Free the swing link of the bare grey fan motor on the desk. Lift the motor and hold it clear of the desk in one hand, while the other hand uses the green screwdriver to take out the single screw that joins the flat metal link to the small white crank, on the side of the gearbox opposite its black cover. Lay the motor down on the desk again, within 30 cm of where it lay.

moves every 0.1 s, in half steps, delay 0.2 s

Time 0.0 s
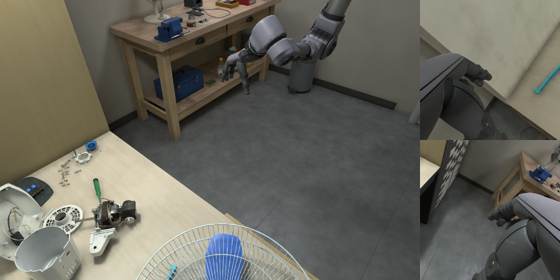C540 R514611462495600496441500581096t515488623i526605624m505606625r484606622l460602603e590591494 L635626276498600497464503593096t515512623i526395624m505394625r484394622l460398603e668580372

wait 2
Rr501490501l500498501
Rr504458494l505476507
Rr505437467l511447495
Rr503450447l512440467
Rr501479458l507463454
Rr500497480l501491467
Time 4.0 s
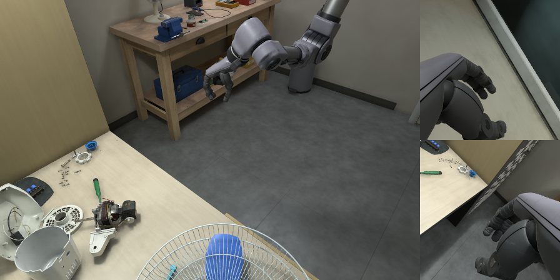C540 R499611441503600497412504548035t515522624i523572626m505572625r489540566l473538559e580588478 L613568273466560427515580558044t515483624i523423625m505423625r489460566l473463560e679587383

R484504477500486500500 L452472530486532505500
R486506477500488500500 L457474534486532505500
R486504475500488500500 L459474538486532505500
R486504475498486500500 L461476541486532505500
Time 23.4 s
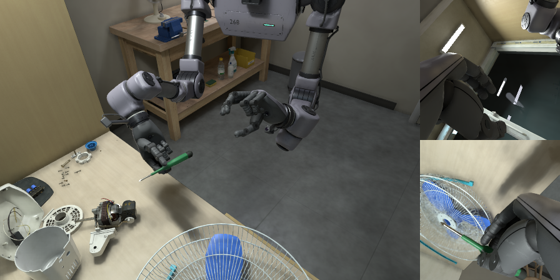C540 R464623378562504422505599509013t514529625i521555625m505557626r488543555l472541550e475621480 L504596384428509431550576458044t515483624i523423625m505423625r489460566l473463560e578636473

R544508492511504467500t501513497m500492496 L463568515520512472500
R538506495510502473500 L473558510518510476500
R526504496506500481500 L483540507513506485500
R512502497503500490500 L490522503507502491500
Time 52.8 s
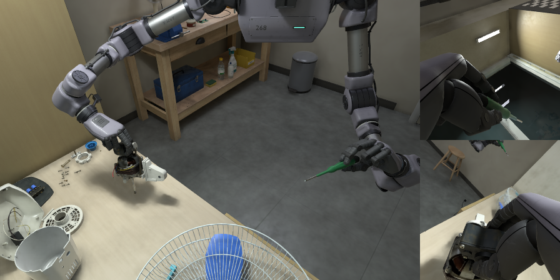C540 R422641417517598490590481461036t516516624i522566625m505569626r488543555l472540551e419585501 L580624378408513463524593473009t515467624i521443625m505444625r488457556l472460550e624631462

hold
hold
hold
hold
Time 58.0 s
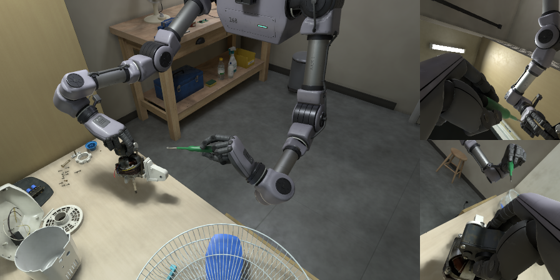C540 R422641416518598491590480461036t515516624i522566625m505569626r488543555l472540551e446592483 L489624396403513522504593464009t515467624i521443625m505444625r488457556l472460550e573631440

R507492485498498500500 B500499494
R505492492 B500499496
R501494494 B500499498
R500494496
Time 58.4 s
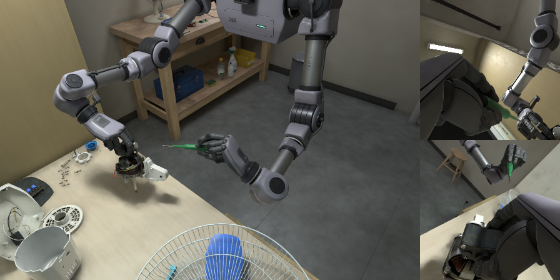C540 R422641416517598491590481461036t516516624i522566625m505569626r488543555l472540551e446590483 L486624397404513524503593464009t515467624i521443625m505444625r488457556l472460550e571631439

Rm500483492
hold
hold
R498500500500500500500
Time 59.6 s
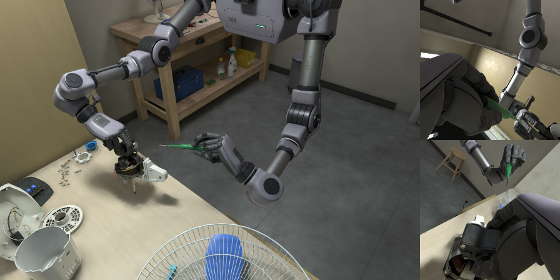C540 R422639415517598491590481461036t516516624i522566625m505569625r488543555l472540551e445586482 L482625398404512524498587450009t515467624i521443625m505444625r488457556l472460550e566630436

R495480492 L478506506469504509500
R495480490 L476506504469504509500
R495480490 L476504504469504509500
R495480490 L476504504469502509500
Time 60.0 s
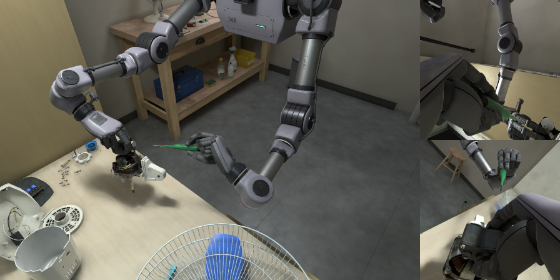C540 R422637414517598491590481461036t516516624i522566625m505569625r488543555l472540551e444583481 L477626400403510524490572431009t515467624i521443625m505444625r488457556l472460550e560627432

R497480492500500498500 L478506504469502509500
R495478492 L478506504469504509500
R495480490 L476504502469504509500
R495482490e493458493 L478504502473504508500
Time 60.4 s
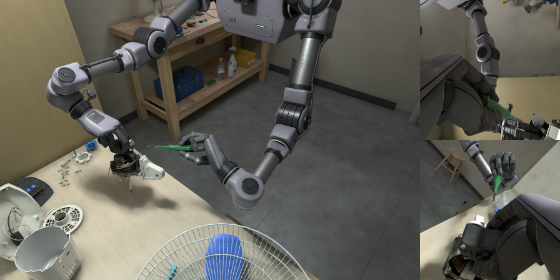C540 R421634412517598491590481461036t516516624i522566625m505569625r488543555l472540551e443577479 L472627401403509524484552416009t515467624i521443625m505444625r488457556l472460550e556625429

R498484494e494468495 L484504503478504506500
Re496484498 L490502503488502503500
R498492498 L496500500
hold
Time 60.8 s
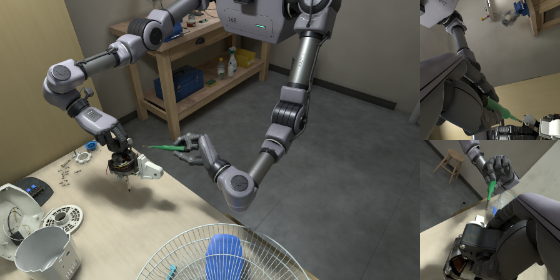C540 R421631411517598491590481461036t516516624i522566625m505569625r488543555l472540551e442571478 L468628402403508525479535409009t515467624i521443625m505444625r488457556l472460550e553623428

hold
hold
hold
hold
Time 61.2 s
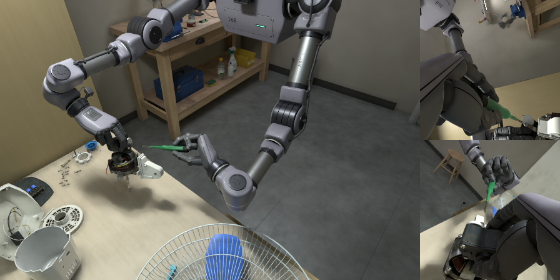C540 R421631411517598491590481461036t516516624i522566625m505569625r488543555l472540551e442570478 L468629402404508525479534408009t515467624i521443625m505444625r488457556l472460550e553623428

L498498498
hold
hold
hold
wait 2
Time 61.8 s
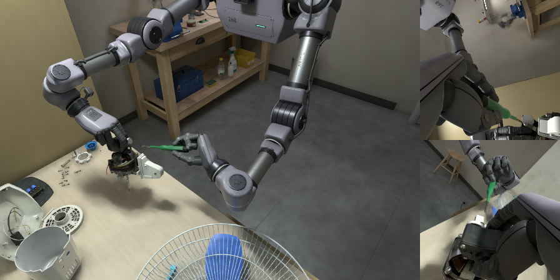C540 R421631411517598491590481461036t516516624i522566625m505569625r488543555l472540551e442571478 L468628402404508525479534408009t515467624i521443625m505444625r488457556l472460550e553623428

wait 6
Lt501479492m500509496
hold
hold
hold
hold
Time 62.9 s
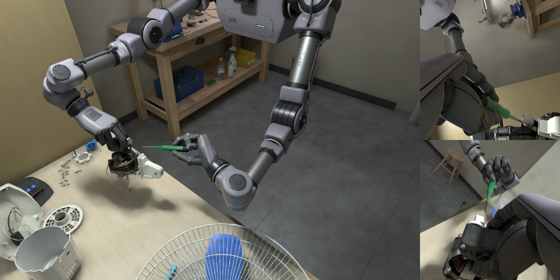C540 R421631411517598491590481461036t516516624i522566625m505569625r488543555l472540551e442571478 L468628402404508525479534408009t514467624i521443625m505444625r488457556l472460550e553623428

hold
hold
Lt503480493
hold
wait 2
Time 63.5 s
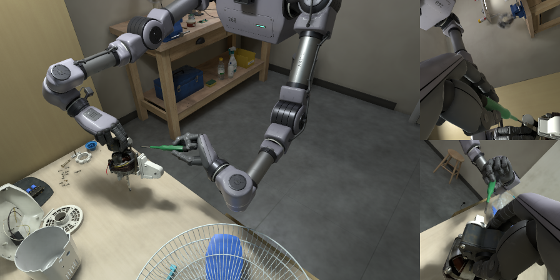C540 R421631411517598491590481461036t516516624i522566625m505569625r488543555l472540551e442571478 L468628402404508525479534408009t515467624i521443625m505444625r488457556l472460550e553623428

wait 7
L502504502461502515500
L502508504422506531500
L500506502408508532500t504478492m500510495
L496502498408508526500t504475490i499514495m500512494
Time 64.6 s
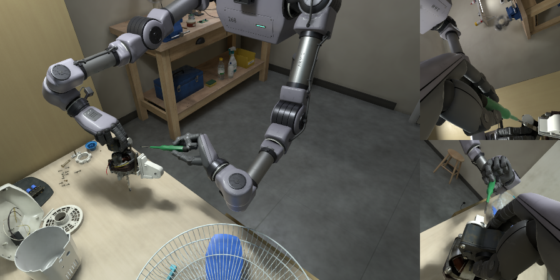C540 R421631411517598491590481461036t516516624i522566625m505569625r488543555l472540551e442571478 L469629402403505525476513404009t515467624i521443625m505444625r488457556l472460550e555623427

L494498499406508524500t504473488i499516494m500513493
Rt502532491 L492498499406508524500t504472487i499517493
L494498499409508522500t504472488m500514493
L494496499409508522500
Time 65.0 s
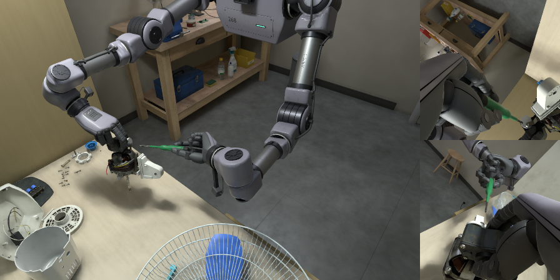C540 R421631411517598491590481461036t516516624i522566625m505569625r488543555l472540551e442571478 L468630402404504527475443422008t515466624i521442626m505444625r488457556l472460550e560625428

L494496499406508524500
L494498500408508524500
L494498500410508524500
L492496501408508524500
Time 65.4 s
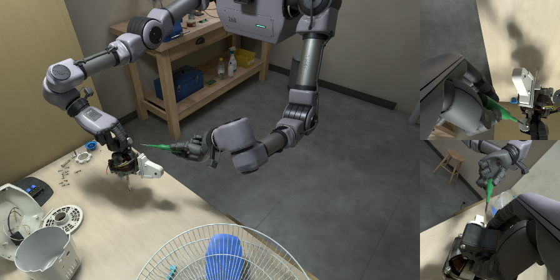C540 R421631411517598491590481461036t516516624i522566625m505569625r488543555l472540551e442571478 L467629402405508529486403480008t515466624i521442626m505444625r488457556l472460550e566629434

L492496503408508524500
L494498502410508524500
L494498502410506524500
L494498502412506523500
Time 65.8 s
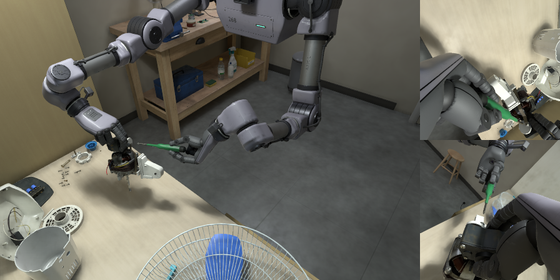C540 R421631411517598491590481461036t516516624i522566625m505569625r488543555l472540551e442571478 L465629403405511529505413550008t515466624i521442626m505444625r488457556l472460550e573634448

L494500504421506521500
L494502502431506520500
L494502500443504517500
L498502498467500509500
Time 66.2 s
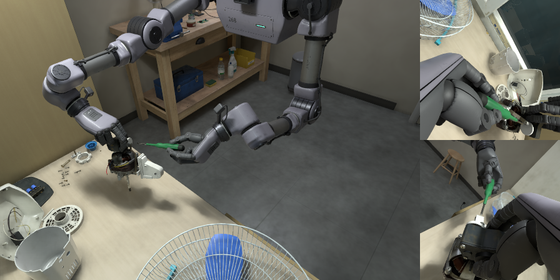C540 R421631411517598491590481461036t516516624i522566625m505569625r488543555l472540551e442571478 L464629404405514527520462590008t515466624i521442626m505444625r488457556l472460550e576637462

hold
Lt503476491i499515494m500512494
Lt502481493i499512495m500510495l500499500
L498500500
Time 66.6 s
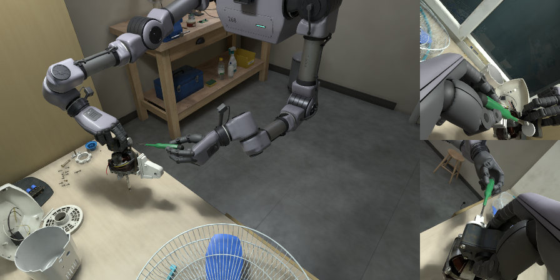C540 R421631411517598491590481461036t516516624i522566625m505569625r488543555l472540551e442571478 L464629403404514525522483596008t515466624i521442626m505444625r488457556l472460550e576637466

hold
hold
hold
hold
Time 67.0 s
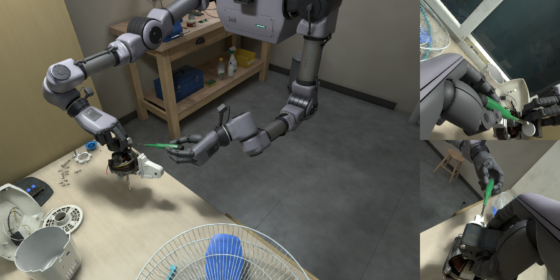C540 R421631411517598491590481461036t516516624i522566625m505569625r488543555l472540551e442571478 L464629403404514525522483596008t515467624i521442625m505444625r488457556l472459550e576637466

hold
hold
hold
hold
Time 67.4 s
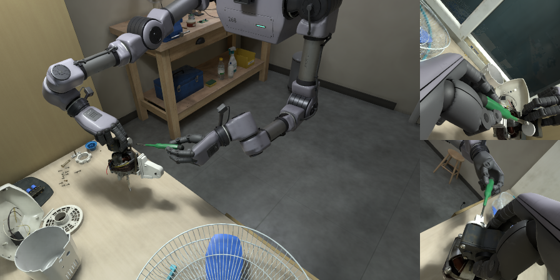C540 R421631411517598491590481461036t516516624i522566625m505569625r488543555l472540551e442571478 L464629403404514525522483596008t515467624i521442625m505444625r488457556l472459550e576637466

hold
hold
hold
L496496502500498502500
L492494505498494502500
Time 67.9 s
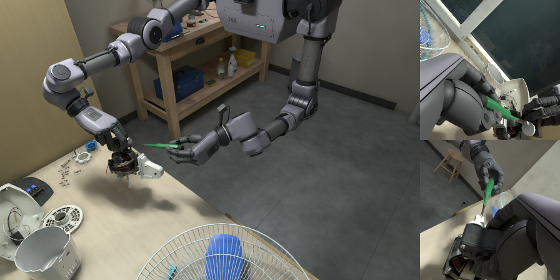C540 R421631411517598491590481461036t516516624i522566625m505569625r488543555l472540551e442571478 L464629403404514525522483596008t515467624i521442625m505444625r488457556l472459550e576637466

L490498505
L492500501
L492502499
L492502499
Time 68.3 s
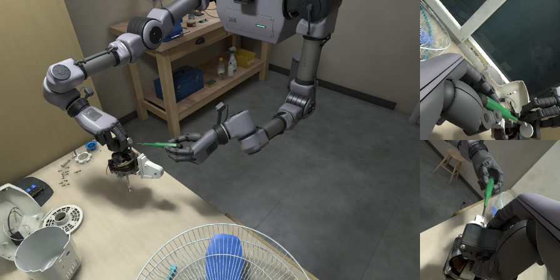C540 R421631411517598491590481461036t516516624i522566625m505569625r488543555l472540551e442571478 L463628404403513522520483597008t515467624i521442625m505444625r488457556l472459550e574637468

L492502499
L492500499
L496500498
Rm500483492
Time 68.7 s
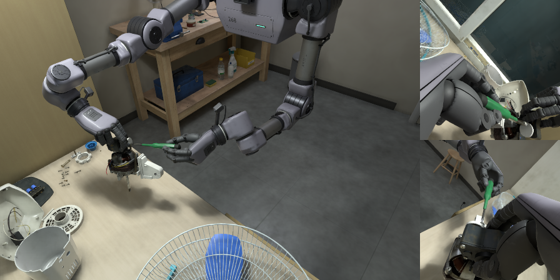C540 R421631411517598491590481461036t516516624i522566625m505569625r488543555l472540551e442571478 L461629404403513522520483597008t515467624i521442625m505444625r488457556l472459550e572637468

hold
hold
hold
L496500498
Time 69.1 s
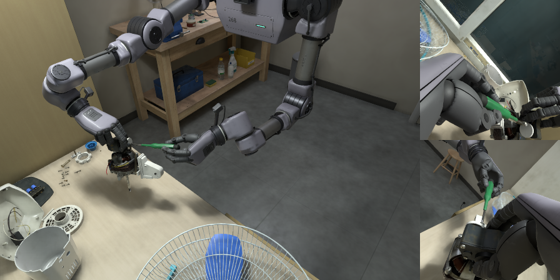C540 R421631411517598491590481461036t516516624i522566625m505569625r488543555l472540551e442571478 L461629404403513522520483597008t515467624i521442625m505444625r488457556l472459550e572637468

L492502499
hold
Ri499486496 Lt502478492i499514495m500512494
Lt503475490i499515494m500513493
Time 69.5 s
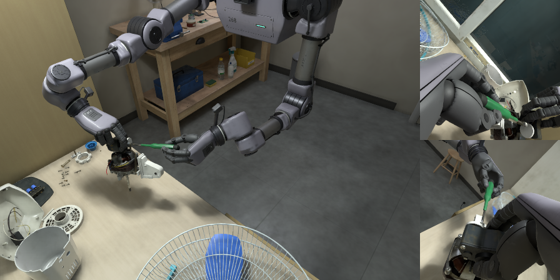C540 R420631411517598491590481461036t515516624i522565625m505568625r488543555l472540551e442571478 L460629404403513522520483597008t515467624i521442625m505444625r488457556l472459550e571637469

Lt503472488i499517493m500514492
hold
hold
L494500499
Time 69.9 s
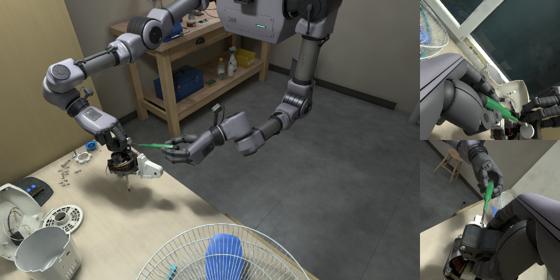C540 R420631411517598491590481461036t515516624i522565626m505568625r488543555l472540551e442571478 L460629404403513522520483597008t515466624i521443625m505444625r488457556l472459550e571637469

L492502499
hold
Rt505533492m500484493 L494500500
Rt505534491i499487496
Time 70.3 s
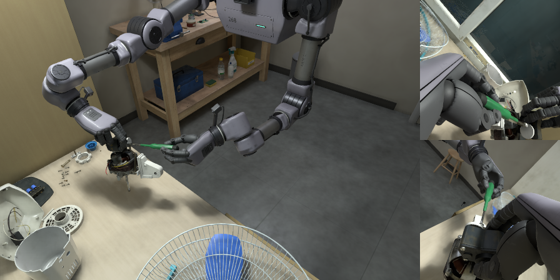C540 R420631411517598491590481461036t514515624i522565626m505568625r488543555l472540551e442571478 L460630404403513522520483597008t515466624i521443625m505444625r488457556l472459550e571637469

Rt505534491
Ri499488496
L494500500
L486500503
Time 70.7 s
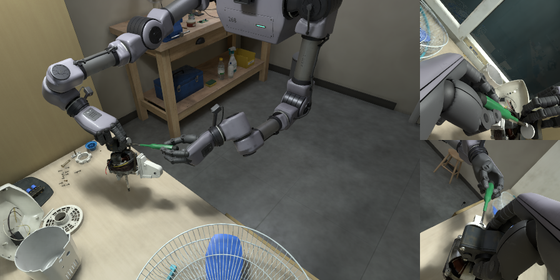C540 R420631411517598491590481461036t515515624i522564626m505568625r488543555l472540551e442570478 L460630404403513522520483597008t515466624i521443625m505444625r488457556l472459550e571637469

L478498506506500500500
L480498504530498494500
Rt507536491i500491497m500487494 L486498499553496488500
Rt509537491i500493497 L492500497563494483500
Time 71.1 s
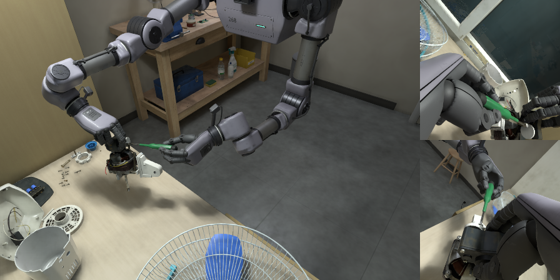C540 R420631411517598491590481461037t512512624i522562625m505566625r488543555l472540551e442570478 L458630405403513523520478596008t515466623i521443625m505444625r488457556l472459550e569637468

L494500497567494482500t505473489m500515492
Ri500493498m500488494 L492500499571494482500
L492500499571494482500
L490500499571494482500
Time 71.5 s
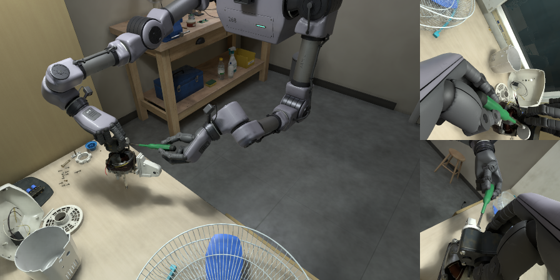C540 R420631411517598491590481461037t514511624i522562624m505566625r488543555l472540551e442570478 L458630404404513524510435575008t513466623i521443625m505444625r488457556l472459550e566636457

L490500499571494482500
Rt507538491 L492498499571496482500
L492498501571496482500t510473489
R505494494 L492500501571494482500
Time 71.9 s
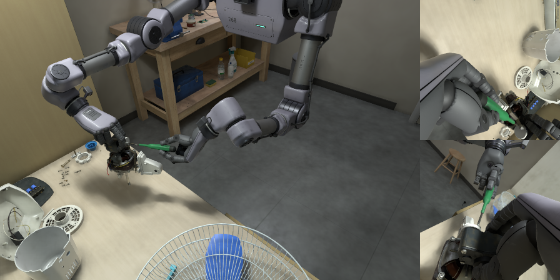C540 R420631411517598491590481461037t514511624i522562625m505566625r488543555l472540551e442570478 L458630404404512526497406533008t511466623i521444625m505443625r488457556l472459550e561632444

L490500503571494482500
L490498503571496482500
Rt507538491m500488495 L492498501573494482500t512472488
L492498501571494484500
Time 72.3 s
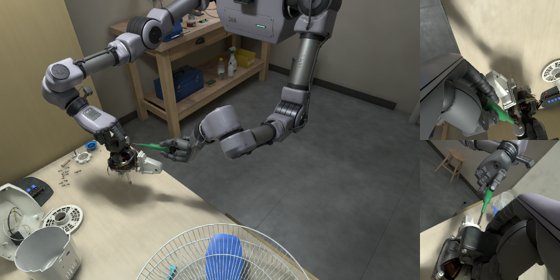C540 R420631411517598491590481461037t515511624i522562625m505565624r488543555l472540551e442570478 L458631404405511529483403481008t511466623i521444625m505443625r488457556l472459550e555627434

L492500503569494484500
L492500503571494484500
L492498503573494484500
L492498501569494484500
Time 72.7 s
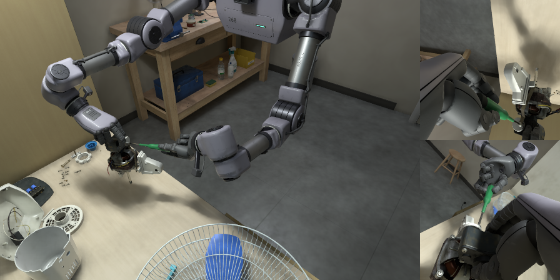C540 R420631411517598491590481461037t516511625i522562625m505565625r488543555l472540551e442570478 L458631404405509529473429435008t512467624i521444625m505443625r488457556l472459550e551623428

L492498503569494482500t512471488
Rt505538491m500489495 L494498502571494482500
L494498502571492484500
Rt504537491 L492500503569492484500
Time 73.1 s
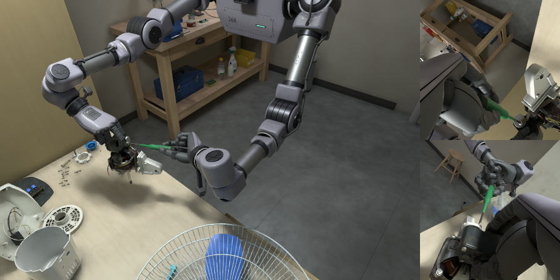C540 R420631411517598491590481461037t517511625i522562625m505565625r488543555l472540551e442570478 L459631404405506529470475408008t514467624i521444625m505444625r488457556l472459550e547620426

L492500503571494482500
L492498503569494482500
L492498503571492482500t507471487m500512493
L492498505571492484500
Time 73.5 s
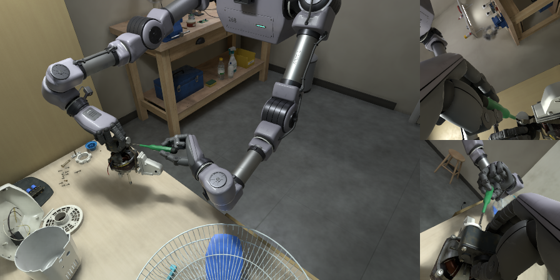C540 R420631411517598491590481461037t516512625i522562625m505565625r488543555l472540551e442570478 L459631404404504527475528407008t517467624i521443625m505446624r488457556l472459550e545620427

L492498505571494484500
Rt504537491 L492498503571494482500
L492498503573492482500
L492498505569492484500
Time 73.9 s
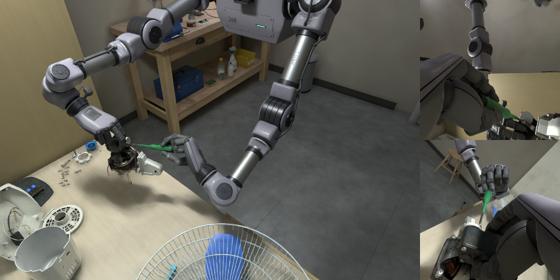C540 R420631411517598491590481461037t516512625i522562625m505565625r488543555l472540551e442570478 L459631405403504525486574434007t517467624i521443625m505446624r488457556l472459550e545624434

L492498503571492484500
L492498503571492482500t505472488m500511494
L492498503573494482500
L492498503573492484500
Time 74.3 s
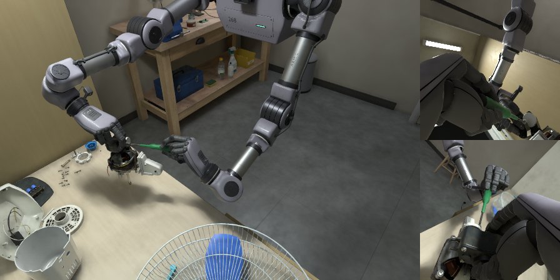C540 R420631411517598491590481461037t516512625i522562625m505566625r488543555l472540551e442570478 L459630405402505522500598479007t517467624i521443625m505446624r488457556l472459550e550630447

Ri500492497 L492496501569492484500
Ri500492497 L494496500543494490500
Ri500492497
L492500499
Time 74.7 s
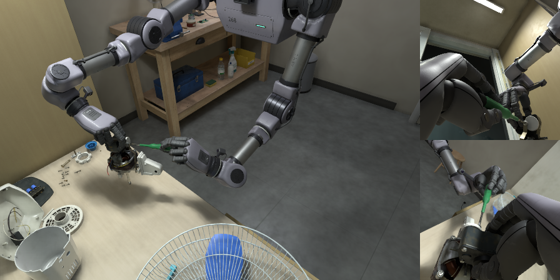C540 R420631411517598491590481461037t516512625i522562625m505566625r488543555l472540551e442570478 L459630405402507520512595528007t516466624i521443625m505446624r488457556l472459550e554634460

L492500501502500500500
L492498501
L492498501
hold
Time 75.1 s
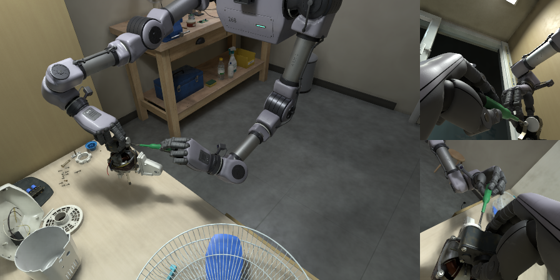C540 R420631411517598491590481461037t516512625i522563625m505566625r488543555l472540551e442570478 L459630405402507520513594532007t516466624i521443625m505446624r488457556l472459550e554634461

Rt504537491
L498498500
L504498498
Rt504537490 L508498495
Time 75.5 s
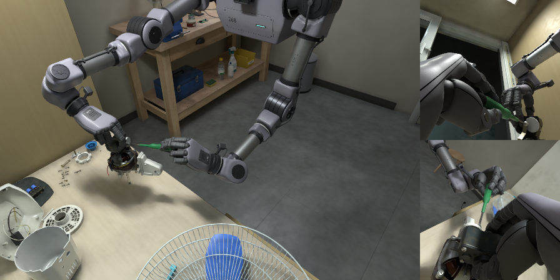C540 R420631411517598491590481461037t515512625i522563625m505566625r488543555l472540551e442570478 L459630405402507520513594532007t516466624i521443625m505446624r488457556l472459550e555634461

Rt504537490i500490497 L510498495494500502500
Rt503535490i499488496m500486494 L510500495461504511500t504473488i499518492
Rt502534491 L510500495423506520500t501480493i499515494m500507496
Ri499486496 L505498494406508524500t500480493
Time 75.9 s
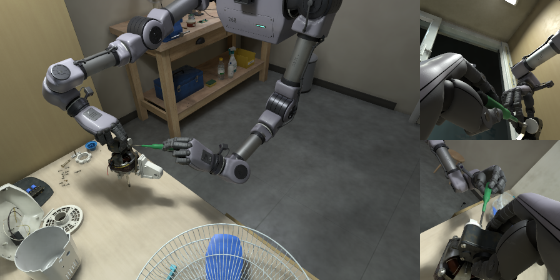C540 R421631411517598491590480461037t517515624i522566626m505568625r488543555l472540551e442571478 L461630405402506520512596526007t519466624i521442626m505447624r488457556l472459550e555634457

Ri499486496 L502500496404508524500t500477491i499516493m500508495
Ri499486496 L500502496406510524500t500474489i499517493m500509495
Rt501534491 L500502496402510524500t501472488i499518492m500510494
L500500494402510524500t501473488
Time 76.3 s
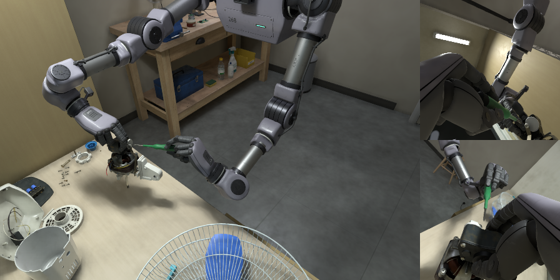C540 R421631411517598491590480461037t517515624i522566626m505568625r488543555l472540551e442571478 L463630404402503522494591459007t518467624i521442625m505447624r488457556l472459550e549627438

L500500496403510522500
L498498496403508522500
L498498496404508524500
L500498496404510524500t500473489
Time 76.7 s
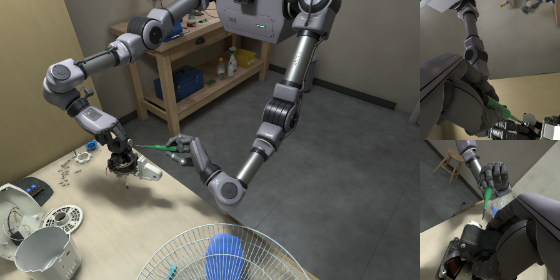C540 R421631411517598491590480461037t517515624i522566626m505568625r488543555l472540551e442571478 L463630404403503526478538410007t518466624i521442625m505446624r488457556l472459550e548621428

L500498496405510522500
L498498496405508522500
L498498498408508524500
Rt501533491 L500498498406508524500
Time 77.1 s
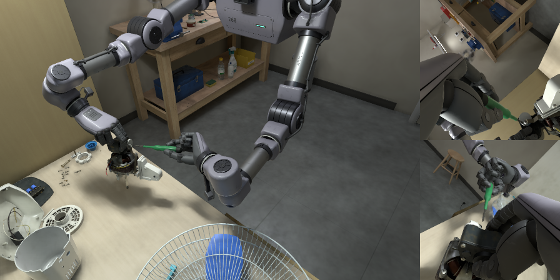C540 R421631411517598491590480461037t517515624i522566626m505568625r488543555l472540551e442571478 L462630403404506529471464411007t517466624i521442625m505446624r488457556l472459550e552622426

L500498498407508522500
L498496498407508522500
L498496498408508524500
Ri499486495 L498496500406508524500t500473489
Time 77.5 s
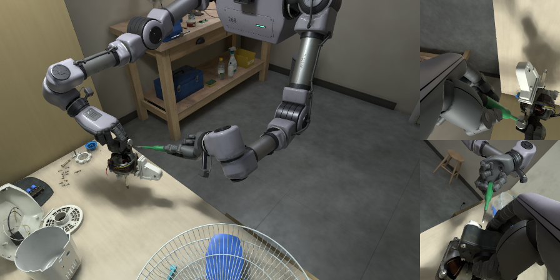C540 R421631411518598491590480461037t516515624i522566626m505569625r488543555l472540551e442571478 L462630403405510529479411460007t517466624i521442625m505446624r488457556l472459550e559627432

Ri499486495 L500496502406508524500
L498496502404508524500
Ri499486496 L498498502406508524500
Ri499486496 L498498502406508526500
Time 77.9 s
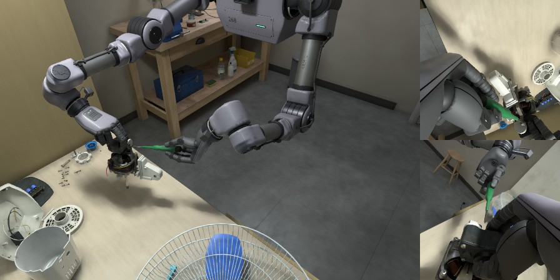C540 R421631411518598491590480461037t516515624i522566626m505569625r488543555l472540551e442571478 L462630403405513527496405531007t514466624i521443625m505445625r488457556l472459550e567633445

Ri499486496 L500498502410508526500
L500500502420506523500
Ri499486495 L498502500433504518500t504473489
Ri499486495 L498500500443504517500
